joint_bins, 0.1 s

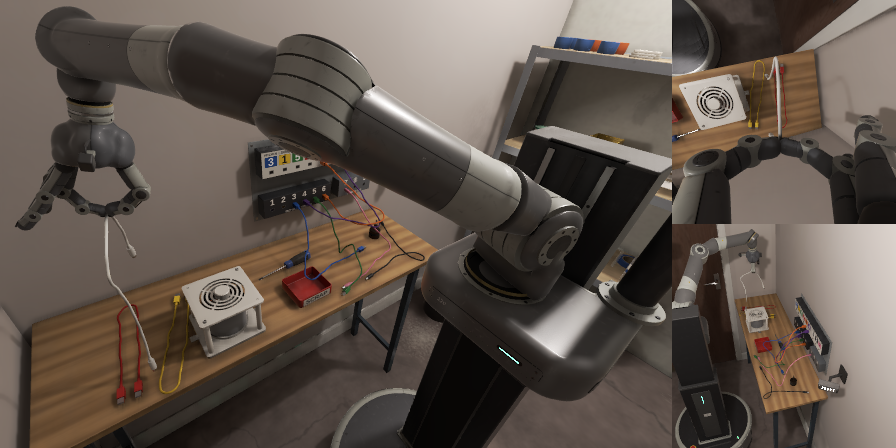R joints 16 60 -67 59 -88 -99 155, 603 -495 1217, 18 -3 -98, 96 -23 18, 0, tips 0 -15 158, 30 103 173, 0 3 162, -30 95 176. Torso joints 918. Base. Camera 568 162 1562, -52 -66 -55, -81 58 7

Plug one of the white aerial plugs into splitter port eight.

129 128 128 126 128 127 130 0 128 128 128 128 128 128 128 128 128 128 128 128 128 128 128 128
